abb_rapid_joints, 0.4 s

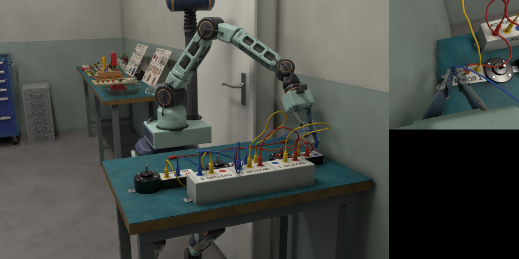R joints -38 31 1 90 -40 31 62, 617 352 907, 61 7 -79, 11 -99 0, 11. Torso joints 218. Base. Camera 1827 -480 1333, -92 30 -26, 32 95 -2
MoveAbsJ [-37.9,31.4,1.1,90.2,-39.9,31.3,62.1], vmax, fine, tool0;
g_MoveTo 11.0;
Set_torso [218.5];
Set_base [0.0,0.0,0.0];

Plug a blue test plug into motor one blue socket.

MoveAbsJ [-38.8,31.7,0.1,90.5,-41.1,30.9,63.3], vmax, fine, tool0;
g_MoveTo 0.0;
Set_base [0.0,-0.2,0.0];
